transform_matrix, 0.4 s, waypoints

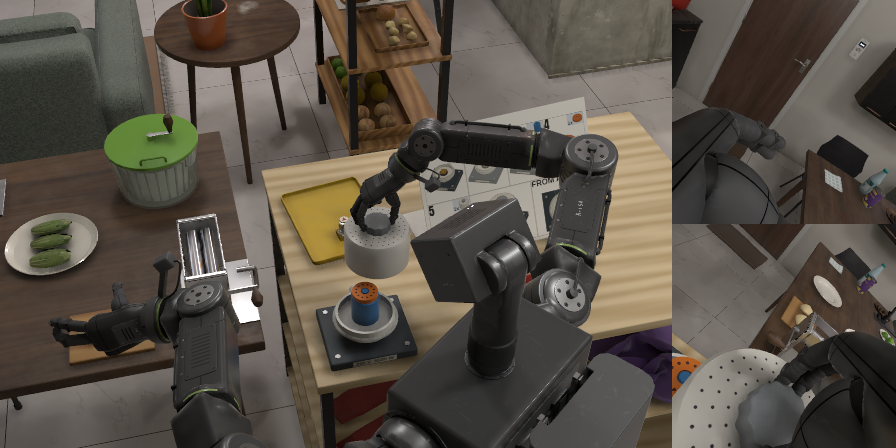R 497 -297 247, 0 0 -100, 63 78 0, 43, tips 11 12 105, 20 67 105, 5 68 105, -8 36 47, -18 35 42. L 513 324 502, 94 -14 -30, -12 -99 9, 81, tips 13 11 103, 20 -89 104, 5 -89 105, -8 -34 56, -18 -33 50. Base. Camera -342 722 1412, 51 -55 -66, -75 -66 -3
right matrix: -0.779 0.627 -0.001 0.497 0.627 0.779 0.002 -0.297 0.002 0.000 -1.000 0.247; gripper: 0.043; thumb: 0.011 0.012 0.105; index: 0.020 0.067 0.105; middle: 0.005 0.068 0.105; ring: -0.008 0.036 0.047; little: -0.018 0.035 0.042
left matrix: 0.308 -0.117 0.944 0.513 0.051 -0.989 -0.139 0.324 0.950 0.091 -0.299 0.502; gripper: 0.081; thumb: 0.013 0.011 0.103; index: 0.020 -0.089 0.104; middle: 0.005 -0.089 0.105; ring: -0.008 -0.034 0.056; little: -0.018 -0.033 0.050
base: 0.000 0.000 0.000

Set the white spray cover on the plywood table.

right matrix: -0.509 0.861 0.006 0.510 0.861 0.509 0.001 -0.331 -0.003 0.006 -1.000 0.235; gripper: 0.029; thumb: 0.016 0.051 0.090; index: 0.018 0.049 0.101; middle: 0.005 0.047 0.098; ring: -0.009 0.035 0.047; little: -0.018 0.034 0.043
left matrix: 0.308 -0.116 0.944 0.513 0.052 -0.989 -0.139 0.324 0.950 0.092 -0.299 0.502; thumb: 0.013 0.010 0.103; middle: 0.006 -0.089 0.105
